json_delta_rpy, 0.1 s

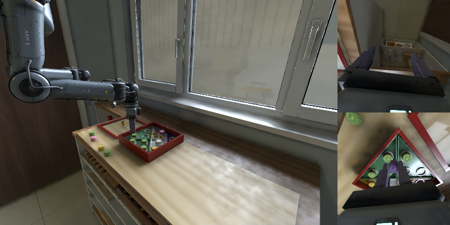R 323 -230 844, 0 0 -100, 51 86 0, 25. L 270 360 870, 0 0 -100, 0 100 0, 94. Base. Camera -25 -904 1206, 63 70 -35, 74 -67 1

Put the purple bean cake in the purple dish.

{"right": {"position": {"x": 19.4, "y": -15.1, "z": -0.2}, "rotation": {"roll": 0.2, "pitch": 0.2, "yaw": 1.2}, "grip": 0.24}}
